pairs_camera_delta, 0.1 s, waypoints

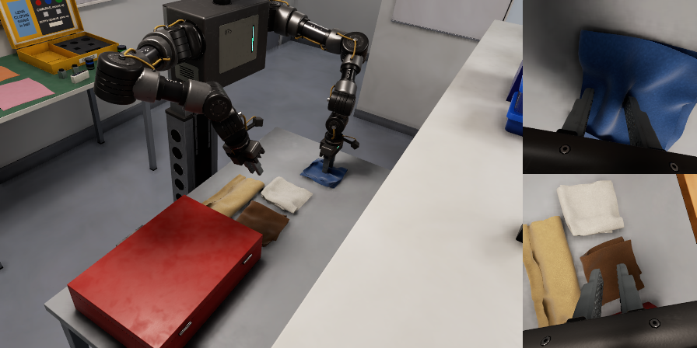R -17 -13 1228, 36 61 71, 79 20 -58, 19. L 265 -27 1603, -6 79 61, -56 48 -68, 39. Base. Camera 941, 7 -80 -60

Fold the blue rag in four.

R: position x=+1 y=+0 z=+0 rotation rx=+0.0 ry=-0.2 rz=+0.3 | L: position x=-1 y=+3 z=+2 rotation rx=-0.3 ry=-0.1 rz=+0.4 grip=-3 | base forward=+0 left=+0 turn_left=+0.0
